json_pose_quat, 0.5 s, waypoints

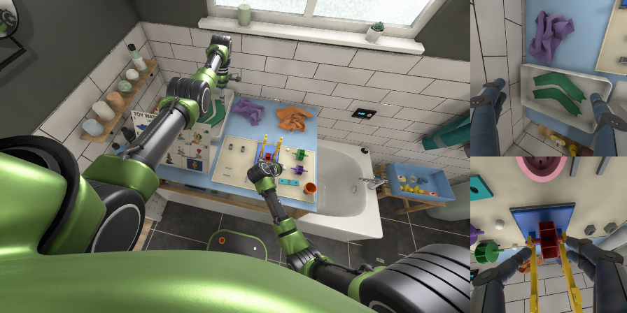R 535 -66 112, 64 11 -76, -7 99 8, 53, tips 0 -35 145, 12 35 147, -12 35 147. L 812 222 293, 41 0 -91, -91 0 -41, 126, tips 0 75 145, 12 -74 147, -12 -74 147. Base. Camera 100 15 928, 47 10 -88, 21 -98 0
{"right": {"position": [0.535, -0.066, 0.112], "rotation": [0.341, -0.020, 0.938, 0.050], "gripper": 0.053, "thumb": [0.000, -0.035, 0.145], "index": [0.012, 0.035, 0.147], "middle": [-0.012, 0.035, 0.147]}, "left": {"position": [0.812, 0.222, 0.293], "rotation": [0.147, -0.692, 0.692, -0.147], "gripper": 0.126, "thumb": [0.000, 0.075, 0.145], "index": [0.012, -0.074, 0.147], "middle": [-0.012, -0.074, 0.147]}, "base": [0.000, 0.000, 0.000]}

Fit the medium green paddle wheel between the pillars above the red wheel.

{"right": {"position": [0.563, -0.159, 0.123], "rotation": [0.285, -0.019, 0.957, 0.049], "gripper": 0.055, "thumb": [0.000, -0.036, 0.145], "middle": [-0.012, 0.036, 0.147]}}
